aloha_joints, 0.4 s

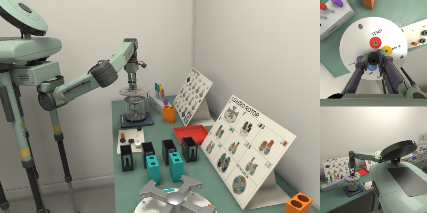R joints 17 112 -72 103 -64 102 93, 572 285 225, 1 0 -100, -1 -100 0, 24. Torso joints 618. Base. Camera 985 -1035 624, -18 91 -36, 98 18 -3
[0.301, 1.963, -1.252, 1.792, -1.115, 1.773, 1.615, 0.20, 0.618, 0.000, 0.000, 0.000]

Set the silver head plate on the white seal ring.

[0.309, 1.948, -1.269, 1.819, -1.131, 1.751, 1.623, 0.12, 0.618, 0.000, 0.000, 0.000]
